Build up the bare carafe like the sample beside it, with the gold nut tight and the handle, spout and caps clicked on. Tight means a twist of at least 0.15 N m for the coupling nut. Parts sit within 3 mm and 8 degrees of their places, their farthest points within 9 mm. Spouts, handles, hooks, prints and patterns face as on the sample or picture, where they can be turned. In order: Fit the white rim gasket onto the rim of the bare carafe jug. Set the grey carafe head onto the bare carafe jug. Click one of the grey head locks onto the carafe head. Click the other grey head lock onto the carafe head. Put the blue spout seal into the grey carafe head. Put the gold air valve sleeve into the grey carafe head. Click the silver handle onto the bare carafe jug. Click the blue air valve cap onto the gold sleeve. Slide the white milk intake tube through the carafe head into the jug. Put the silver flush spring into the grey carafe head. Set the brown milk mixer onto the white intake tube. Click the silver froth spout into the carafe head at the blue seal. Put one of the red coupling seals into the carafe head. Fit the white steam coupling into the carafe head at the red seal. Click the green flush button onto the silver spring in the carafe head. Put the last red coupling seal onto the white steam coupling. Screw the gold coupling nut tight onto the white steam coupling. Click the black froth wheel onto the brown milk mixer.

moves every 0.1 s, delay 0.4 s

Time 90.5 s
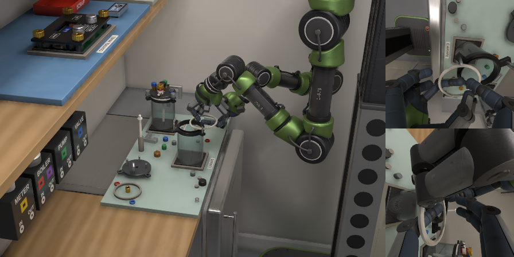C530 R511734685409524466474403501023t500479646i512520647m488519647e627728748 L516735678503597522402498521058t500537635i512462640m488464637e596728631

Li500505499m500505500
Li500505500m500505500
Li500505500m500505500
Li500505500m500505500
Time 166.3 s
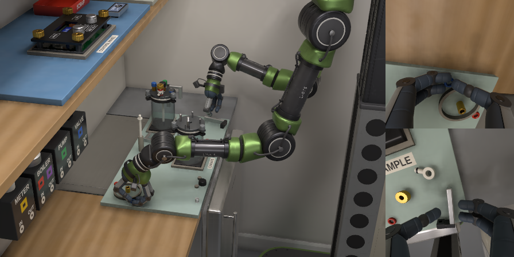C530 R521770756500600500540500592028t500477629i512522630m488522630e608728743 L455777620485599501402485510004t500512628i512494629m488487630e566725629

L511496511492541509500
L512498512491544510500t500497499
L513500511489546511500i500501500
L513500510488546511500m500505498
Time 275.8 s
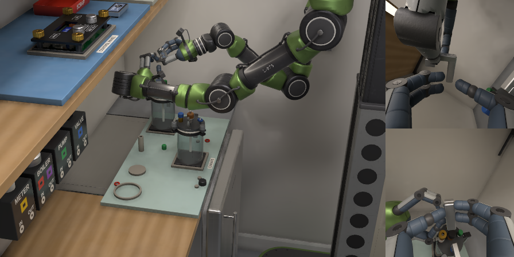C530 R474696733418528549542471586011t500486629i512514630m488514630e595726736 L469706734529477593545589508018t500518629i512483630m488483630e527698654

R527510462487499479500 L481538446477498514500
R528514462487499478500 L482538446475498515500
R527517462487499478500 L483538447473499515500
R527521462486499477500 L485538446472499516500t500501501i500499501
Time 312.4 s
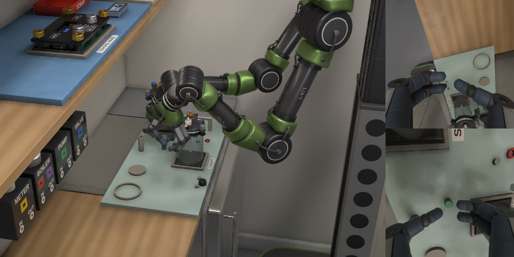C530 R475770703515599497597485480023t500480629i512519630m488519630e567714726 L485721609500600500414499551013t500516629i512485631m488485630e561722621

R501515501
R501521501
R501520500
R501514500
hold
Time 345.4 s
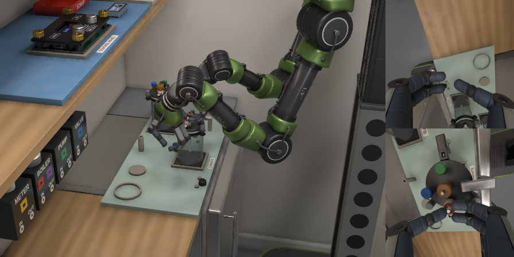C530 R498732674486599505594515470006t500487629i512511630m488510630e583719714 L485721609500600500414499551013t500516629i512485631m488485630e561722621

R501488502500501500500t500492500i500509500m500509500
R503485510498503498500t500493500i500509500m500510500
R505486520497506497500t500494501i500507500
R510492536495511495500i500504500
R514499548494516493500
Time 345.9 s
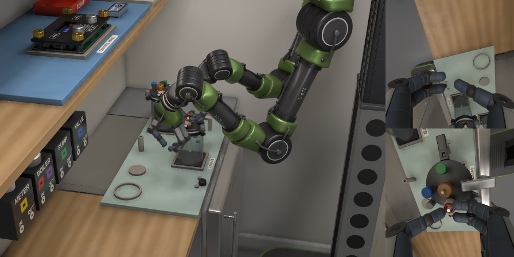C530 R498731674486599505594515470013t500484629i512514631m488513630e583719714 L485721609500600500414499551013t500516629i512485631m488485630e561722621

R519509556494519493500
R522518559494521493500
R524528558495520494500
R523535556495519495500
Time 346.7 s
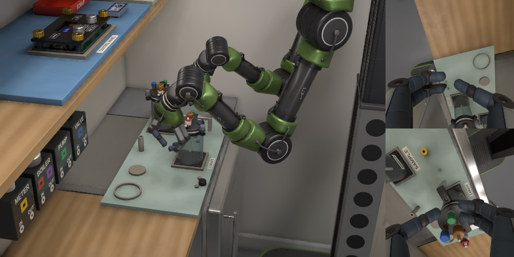C530 R506734699497600497582500443028t500477630i512522631m488522630e586722724 L485721609500600500414499551013t500516629i512485631m488485630e561722621

R497546552497516495500
R493544550497516494500
R491540544498514495500
R491536536498511495500
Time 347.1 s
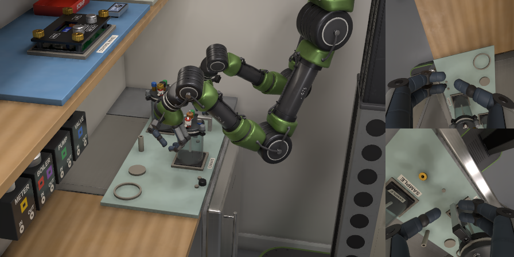C530 R510748716501600492568494427028t500477630i512522631m488522630e596726733 L485721609500600500414499551013t500516629i512485631m488485630e561722621

R494528524499507497500
R497521513
R499513506
R501508502
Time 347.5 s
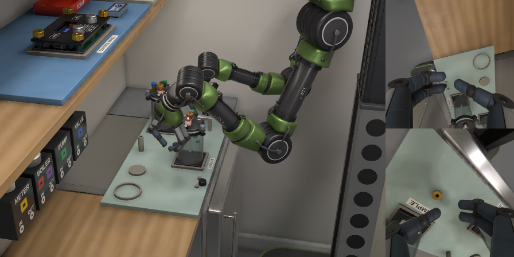C530 R508762732506599488554487417028t500477630i512522631m488522630e597727737 L485721609500600500414499551013t500516629i512485631m488485630e561722621

R501504501
hold
hold
hold
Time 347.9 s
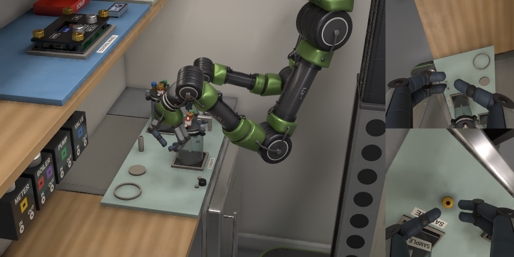C530 R506769736508599487550485415028t500477630i512522631m488522630e596726738 L485721609500600500414499551013t500516629i512485631m488485630e561722621

hold
R501507501
R502515501
R502521501
R502520501
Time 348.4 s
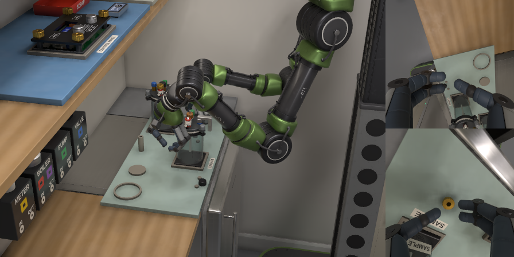C530 R506770736508599487550485415028t500477630i512522631m488522630e596726738 L485721609500600500414499551013t500516629i512485631m488485630e561722621

R501514501
hold
hold
R501500500
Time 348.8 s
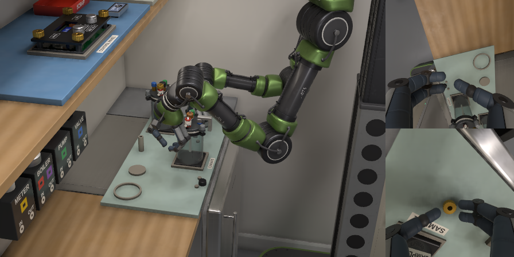C530 R506775736508599487550485415028t500477630i512522631m488522630e596727738 L485721609500600500414499551013t500516629i512485631m488485630e561722621

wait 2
Rt500505500i500495500m500496500
hold
Rt500505500i500495500m500496500
Rt500505500i500495500m500496500
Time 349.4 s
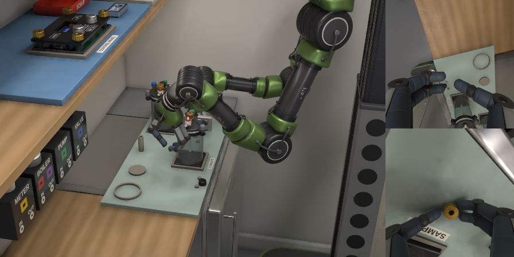C530 R506777737507599487550485415028t500477629i512522631m488522630e597727738 L485721609500600500414499551013t500516629i512485631m488485630e561722621

Rt500505500i500495500m500496500
Rt500499500i500499500m500495500
Rt500502499i500498499m500499500
Rt500505497i500497498m500498499
Rt500507496i500496497m500498498
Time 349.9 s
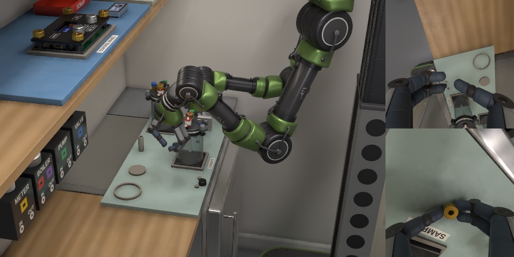C530 R506778736507599487550485415019t500482629i512517631m488518630e597727738 L485721609500600500414499551013t500516629i512485631m488485630e561722621

Rt500505497i500497498m500498498
R501495500t500505498i500495498m500497498
R502487500
R504476495500499501500m500496499
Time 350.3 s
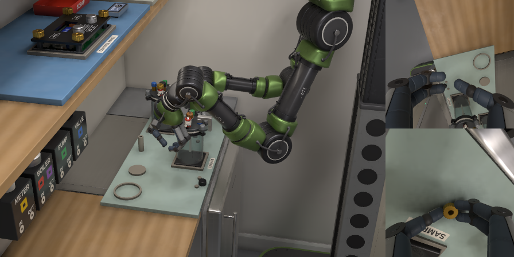C530 R506777736507599487550485415016t500483630i512516631m488516631e597727738 L485721609500600500414499551013t500516629i512485631m488485630e561722621

R507466486500496501500
R511458475500493502500
R514453465501490502500t500505497
R514450459501488502500t500506497i500494498m500496498
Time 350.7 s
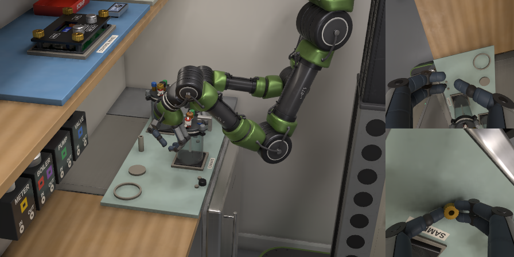C530 R506776736507599487550485415015t500484629i512516630m488516630e597727738 L485721609500600500414499551013t500516629i512485631m488485630e561722621

R512448457501487502500m500495498
R507447456500486501500i500494497
R502447456500486500500
R495448455500486499500
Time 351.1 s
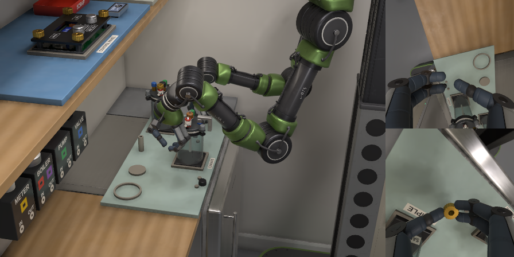C530 R509764730506599488556487418015t500484629i512516631m488516630e598727737 L485721609500600500414499551013t500516629i512485631m488485630e561722621

R489449454500486499500
R484452453499485498500
R480457451499485498500
R478463448499484498500
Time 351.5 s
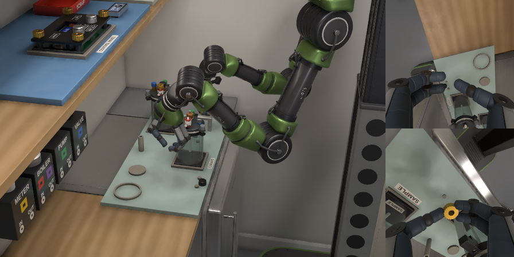C530 R512748716506599490568489427015t500484629i512516631m488516630e595726734 L485721609500600500414499551013t500516629i512485631m488485630e561722621

R478469446500484498500
R480477447500485498500
R483484451500487499500
R488492459499489500500
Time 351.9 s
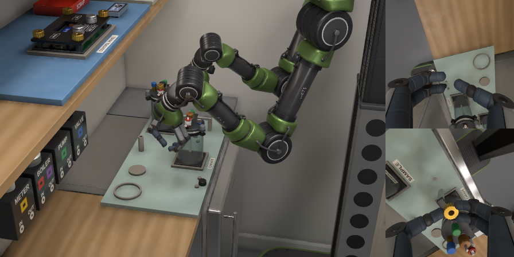C530 R507732700509599491578488439015t500484629i512516631m488516630e582721725 L485721609500600500414499551013t500516629i512485631m488485630e561722621

R493499470499492500500
R497505481499495500500
R499508491
R500509497
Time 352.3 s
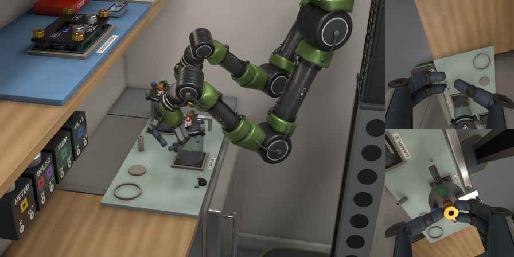C530 R500724683513599494587486453015t500484629i512516631m488516630e571713715 L485721609500600500414499551013t500516629i512485631m488485630e561722621

R501507500
hold
R501502501
hold
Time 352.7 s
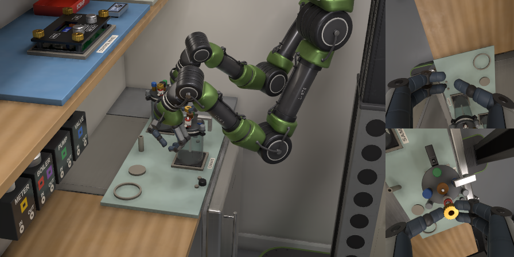C530 R498724675514599494590485460015t500484629i512516631m488516630e569711711 L485721609500600500414499551013t500516629i512485631m488485630e561722621

hold
hold
hold
hold
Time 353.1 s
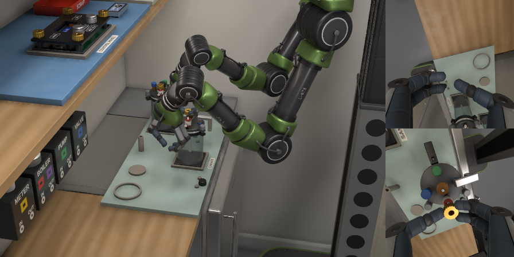C530 R498727674514599494590485460015t500484629i512516631m488516630e570711711 L485721609500600500414499551013t500516629i512485631m488485630e561722621

hold
R501500500t500510495i500491495m500492496
R501503500t500514491i500487493m500488493
R501505500t500515491
R502507501
R502507501t500513493m500487493
R501507501i500486492
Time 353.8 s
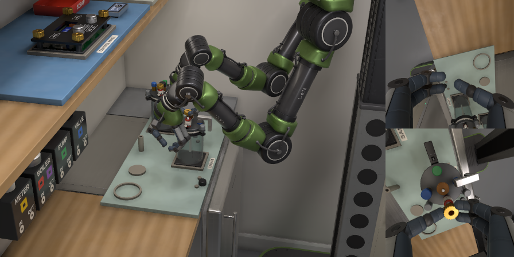C530 R498727674514599494590485460014t500484629i512515631m488516630e570711711 L485721609500600500414499551013t500516629i512485631m488485630e561722621

R501507501
R501507501
R501506501
R501507501
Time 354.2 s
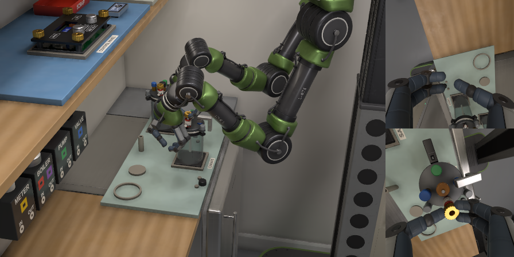C530 R498729674514599494590485460013t500485628i512516631m488516630e571712712 L485721609500600500414499551013t500516629i512485631m488485630e561722621

R501508501501500500500
R502508501
hold
hold
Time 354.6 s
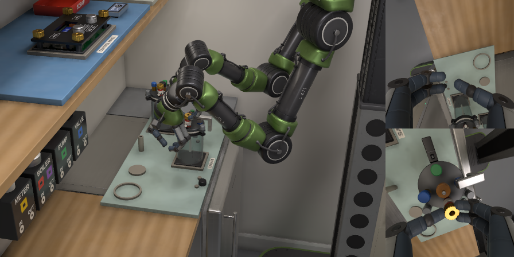C530 R498731674514599494590485460013t500486627i512516631m488516630e571712712 L485721609500600500414499551013t500516629i512485631m488485630e561722621

R501499501500500500500
Rt500512495
hold
hold
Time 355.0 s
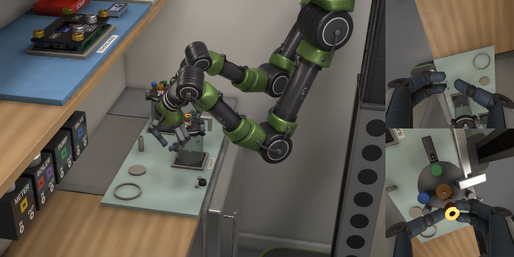C530 R498732674513599495590486460012t500486627i512515630m488515630e571712712 L485721609500600500414499551013t500516629i512485631m488485630e561722621

hold
hold
R502499500500511500500
R502500501500523500500t500511494i500489494m500491494
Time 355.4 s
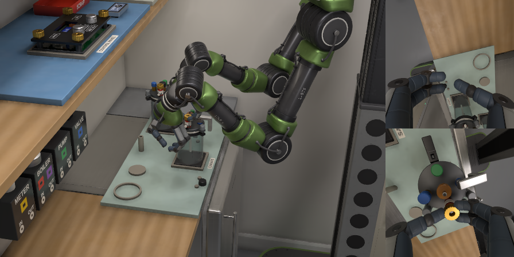C530 R497732674513599495590486460012t500486628i512515630m488515630e571713712 L485721609500600500414499551013t500516629i512485631m488485630e561722621

R502500501500533500500t500510495i500490495m500492495
R502500501500534500500t500509496
R501500501500525500500t500508496i500491495
R501500501500514500500i500491496m500493496
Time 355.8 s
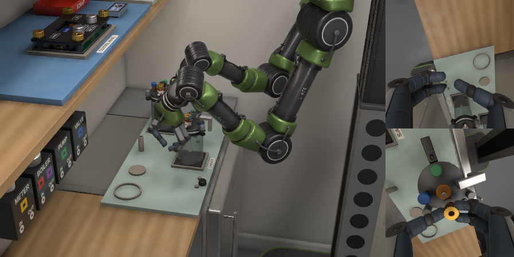C530 R498732674513599494588486455012t500485629i512515630m488514630e571713712 L485721609500600500414499551013t500516629i512485631m488485630e561722621

Rt500508496
hold
hold
R501498501t500506497i500494497m500495497
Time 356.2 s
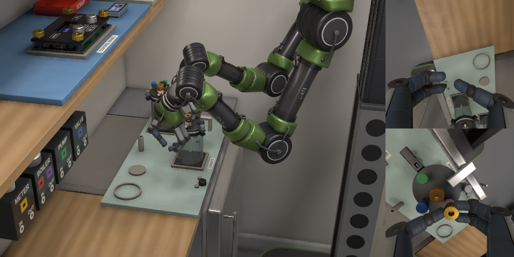C530 R498732674510599490569485429013t500485629i512515630m488514629e570711711 L485721609500600500414499551013t500516629i512485631m488485630e561722621

R501496501500497500500t500502499i500498499m500498499
R502494500500484503500t500499500i500501500m500501500
R502493500500469505500t500498500i500502500m500502500
R503494500500457507500t500498500i500502500m500502500
R503495500501451508500
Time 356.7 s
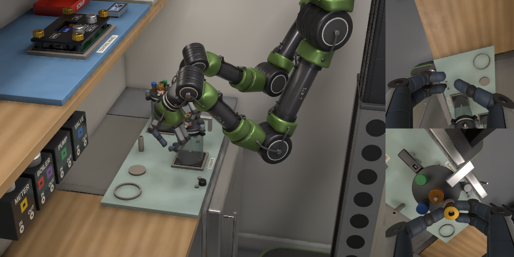C530 R498732674510599490567486427013t500485629i512515630m488515629e570711710 L485721609500600500414499551013t500516629i512485631m488485630e561722621

R503496501501449508500
R502497500502449508500
R502498500502449507500t500500499
R502499500503452506500
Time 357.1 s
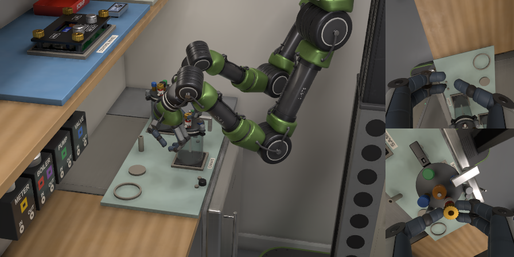C530 R498730674509599492580488442017t500482629i512517630m488516630e572713712 L485721609500600500414499551013t500516629i512485631m488485630e561722621

R502499501502465504500
hold
R501499501
Rt500499501m500501500
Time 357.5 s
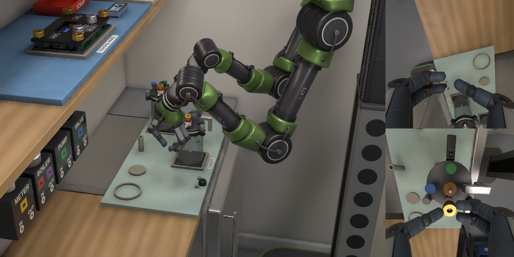C530 R498729674503600498600497501019t500481629i512518630m488517630e577717716 L485721609500600500414499551013t500516629i512485631m488485630e561722621

Ri500501500
hold
Rt500505500i500495500m500496500
R502501501i500495500m500496501
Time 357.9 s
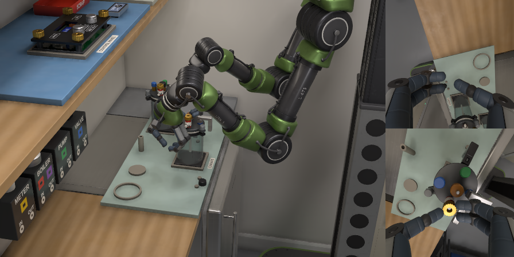C530 R498729674500600500595500531019t500481629i512518630m488517630e578718718 L485721609500600500414499551013t500516629i512485631m488485630e561722621

R502502501t500505500m500496501
Rt500499500i500501500m500495500
Rt500501500i500499500m500499500
Rt500505497i500496498m500497498
R501501501500511500500t500507497i500495498m500497498
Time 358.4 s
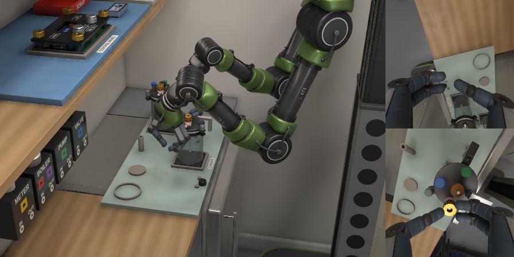C530 R498729674500600500595500531015t500484629i512515631m488516630e578718718 L485721609500600500414499551013t500516629i512485631m488485630e561722621

R502501501500533500500t500504498i500497498m500498498
R502501501500553500500i500496498m500497498
R502502501500566500500i500497499
R502502500501571500500
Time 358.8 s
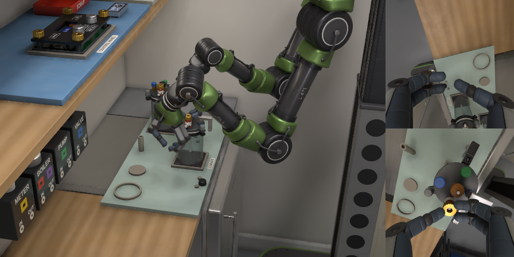C530 R498730674500600500595500531014t500484629i512515631m488514631e579718718 L485721609500600500414499551013t500516629i512485631m488485630e561722621

R501501500501573500500t500503499i500496498
R501501500501561500500
R501501501501540501500t500505499m500496498
hold
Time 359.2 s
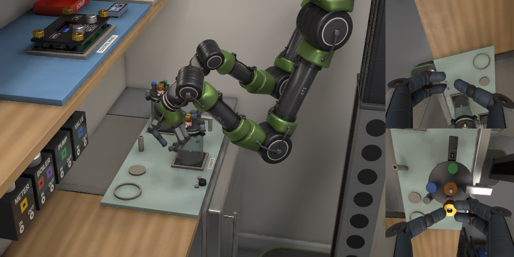C530 R498730674501600499599499486012t500486628i512515631m488514631e578716714 L485721609500600500414499551013t500516629i512485631m488485630e561722621

Rt500506498i500494498m500495498
hold
hold
R502499500t500505498i500495498
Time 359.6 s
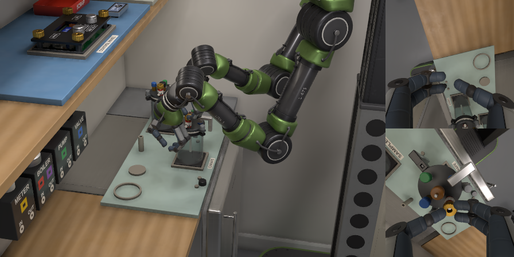C530 R498730674500600500568500427012t500486628i512515631m488514631e572712708 L485721609500600500414499551013t500516629i512485631m488485630e561722621

R502497500500497499500t500502499i500498499m500498499
R502496500500478499500t500499500i500501500m500501500
R501496501500456500500t500498500i500503500m500503500
R502497501499439500500t500497500i500504500m500504500
R502498502499432501500t500497500m500504500
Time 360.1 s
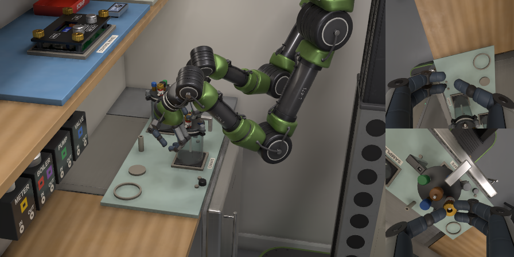C530 R498729674500600500563500423012t500486628i512515631m488514631e572711708 L485721609500600500414499551013t500516629i512485631m488485630e561722621

R501500502499429501500t500497501
R500502502499432501500
R500502501500451501500t500498501
R500501500500473501500
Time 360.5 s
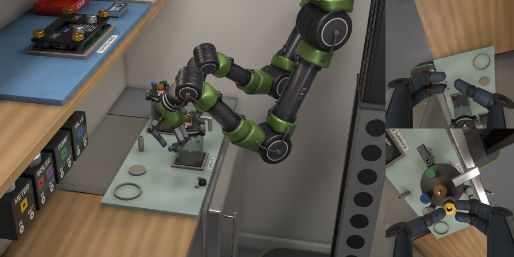C530 R498729674501600500582499443014t500485628i512516631m488516631e575714710 L485721609500600500414499551013t500516629i512485631m488485630e561722621

hold
R501499500499497501500
R502499501
hold
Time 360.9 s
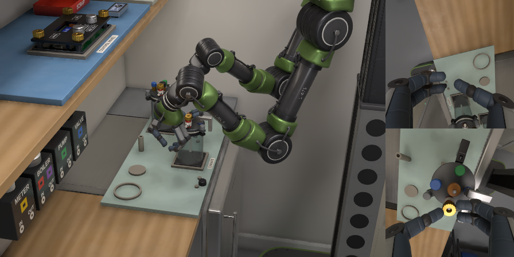C530 R498729674501600500597499523020t500481629i512519631m488519631e578718717 L485721609500600500414499551013t500516629i512485631m488485630e561722621

R502500502500500500500
Rt500505501i500494500m500495500
R501502501
Rt500505500m500495500
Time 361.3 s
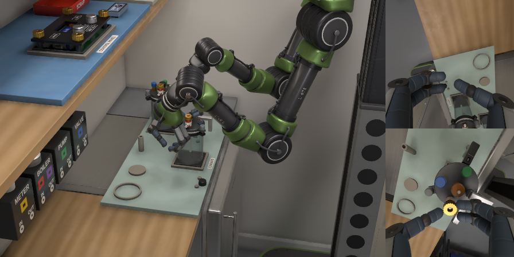C530 R498729674500600500595500532021t500481629i512519631m488519631e579718718 L485721609500600500414499551013t500516629i512485631m488485630e561722621

Rt500498500i500499500
Rt500504497i500496497m500496498
Rt500509494i500493495m500493496
R501502501500512500500t500513493i500491495m500491495
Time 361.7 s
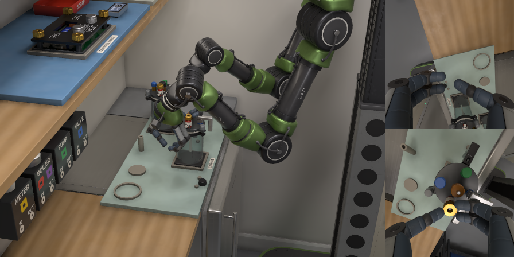C530 R498729674500600500595500532015t500483630i512515631m488516631e579718718 L485721609500600500414499551013t500516629i512485631m488485630e561722621

R501501501500533499500t500511494
R502502501500554499500
R502502500500566500500
R502501500501571500500
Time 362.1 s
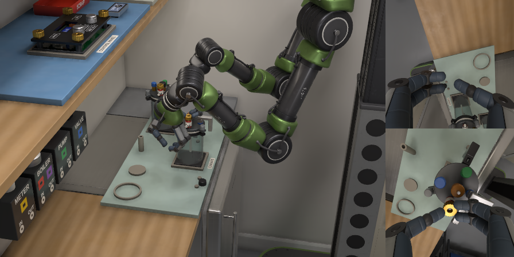C530 R498730674500600500595500532014t500484629i512515631m488515631e579718718 L485721609500600500414499551013t500516629i512485631m488485630e561722621

R502501500501572501500
R501501500501561501500
R501501500501540501500
hold
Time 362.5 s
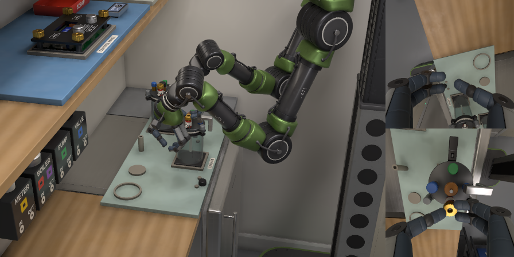C530 R498730674501600500599499486012t500486627i512515631m488515631e577716714 L485721609500600500414499551013t500516629i512485631m488485630e561722621

hold
hold
hold
R501499500t500507497i500493497m500493497
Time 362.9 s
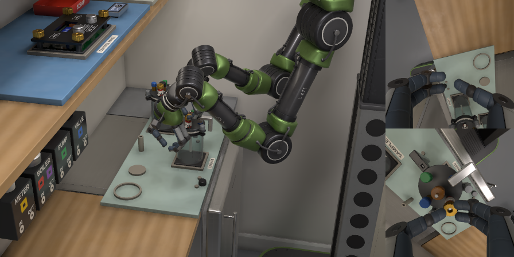C530 R498730674500600500571500430012t500486627i512515631m488515631e573712708 L485721609500600500414499551013t500516629i512485631m488485630e561722621

R501497500500497500500t500502499i500498499m500498499
R501496500500478500500t500499500i500501500m500501500
R502496501499456500500t500498500i500503500m500503500
R502497501500439500500t500497500
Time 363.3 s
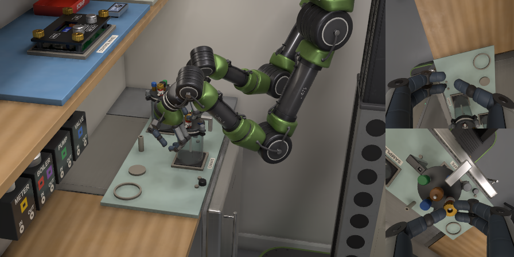C530 R498730674500600500564500423012t500486628i512515631m488515631e572711708 L485721609500600500414499551013t500516629i512485631m488485630e561722621

R502498502500432500500i500503500m500503500
R501500502500429500500t500498501
R500501502499432501500t500498501
R500502501499451501500
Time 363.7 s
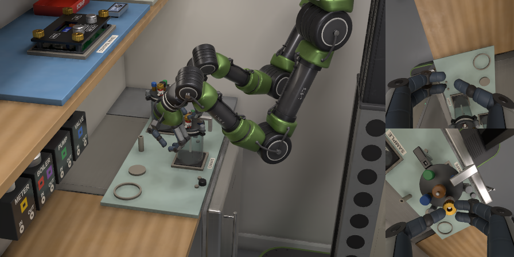C530 R498729674501600500582499443015t500484628i512516631m488517631e573712709 L485721609500600500414499551013t500516629i512485631m488485630e561722621

R500501500499473501500t500498501
Rt500499501
hold
R502499501
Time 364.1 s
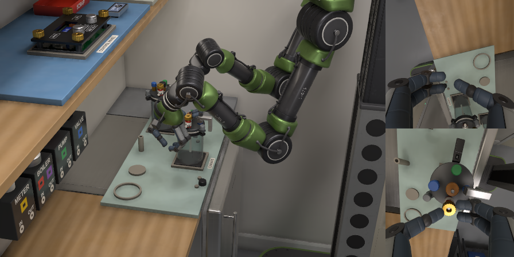C530 R498729674501600501599499517020t500482628i512518631m488519631e578717716 L485721609500600500414499551013t500516629i512485631m488485630e561722621

hold
R502500502t500505500i500494499m500494499
R502502501
Rt500505500
R502502501t500499500i500499500m500498500
